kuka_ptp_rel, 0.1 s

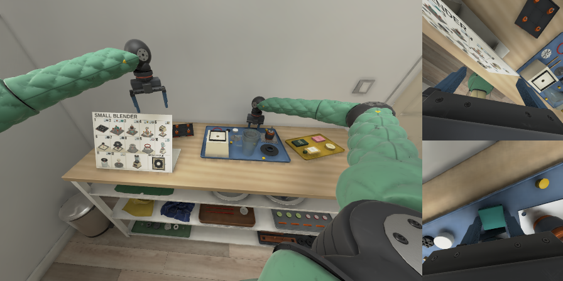R joints 87 69 -100 81 -89 76 -128, 788 -682 20, 0 0 -100, -64 -76 0, 49. L joints 95 20 -79 90 -86 102 -110, 798 -56 321, 0 0 -100, 0 -100 0, 110. Torso joints 704. Base. Camera 143 -43 596, 71 -33 -62, -42 -91 0

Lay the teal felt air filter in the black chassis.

R: GRIP(45.7)
